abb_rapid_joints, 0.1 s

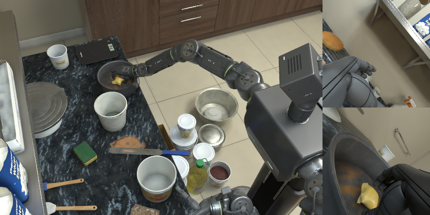R joints 62 76 -113 52 -17 -13 137, 444 -754 32, 21 -31 -93, 72 -59 36, 47, tips 12 9 104, 18 69 106, 3 69 105, -11 69 102, -23 71 92. L joints 28 34 -38 141 -8 -70 143, 499 73 346, 65 -76 1, -75 -64 13, 81, tips 13 10 103, 18 -89 104, 3 -89 105, -11 -90 102, -24 -88 86. Torso joints 822. Camera 661 390 1255, -23 -57 -79, -93 36 1
T_ROB_R: MoveAbsJ [62.4,76.1,-112.6,52.1,-17.1,-13.4,137.2], vmax, fine, tool0;
T_ROB_R: g_MoveTo 46.8;
T_ROB_R: Set_thumb [12.3,9.4,104.1];
T_ROB_R: Set_index [17.5,68.7,105.6];
T_ROB_R: Set_middle [3.1,69.0,104.9];
T_ROB_R: Set_ring [-10.7,68.7,102.3];
T_ROB_R: Set_little [-23.3,70.8,91.7];
T_ROB_L: MoveAbsJ [28.1,33.7,-38.0,141.3,-8.2,-69.8,143.1], vmax, fine, tool0;
T_ROB_L: g_MoveTo 80.6;
T_ROB_L: Set_thumb [12.6,10.3,103.3];
T_ROB_L: Set_index [17.8,-89.0,104.3];
T_ROB_L: Set_middle [3.3,-89.5,105.3];
T_ROB_L: Set_ring [-10.6,-90.1,102.1];
T_ROB_L: Set_little [-23.6,-87.9,85.7];
Set_torso [821.9];

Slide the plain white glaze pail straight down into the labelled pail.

T_ROB_R: MoveAbsJ [71.4,79.5,-118.3,57.5,-6.9,-14.4,125.1], vmax, fine, tool0;
T_ROB_R: g_MoveTo 46.6;
T_ROB_R: Set_thumb [12.6,9.6,103.8];
T_ROB_R: Set_index [17.5,68.5,105.2];
T_ROB_R: Set_middle [3.1,68.8,104.9];
T_ROB_R: Set_ring [-10.5,68.6,102.2];
T_ROB_R: Set_little [-23.0,70.7,92.2];
T_ROB_L: MoveAbsJ [28.0,33.8,-37.9,141.4,-8.2,-69.8,143.1], vmax, fine, tool0;
